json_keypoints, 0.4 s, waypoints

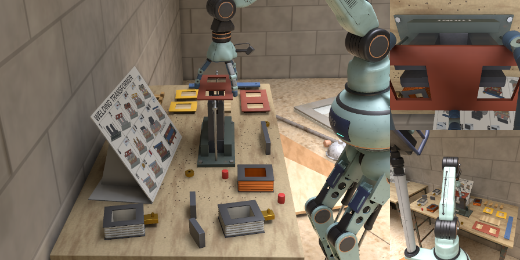R 532 58 217, 0 0 -100, 74 67 0, 140, tips 0 -81 146, 64 31 149, -71 40 146. Base. Camera 975 1558 802, -20 -88 -43, -97 24 -4
{"arm": {"points": [531.4, 57.6, 337.1, 472.6, 3.9, 217.0, 590.7, 111.3, 217.2], "thumb": [0.0, -81.1, 146.2], "index": [64.0, 31.2, 149.1], "middle": [-70.7, 39.8, 145.8]}, "base": [0.0, 0.0, 0.000]}

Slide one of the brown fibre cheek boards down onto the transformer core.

{"arm": {"points": [502.4, 64.4, 245.0, 477.2, 5.3, 120.4, 581.7, 104.5, 136.5], "thumb": [0.0, -75.5, 148.0], "index": [52.0, 30.1, 151.5], "middle": [-51.8, 30.2, 151.4]}}
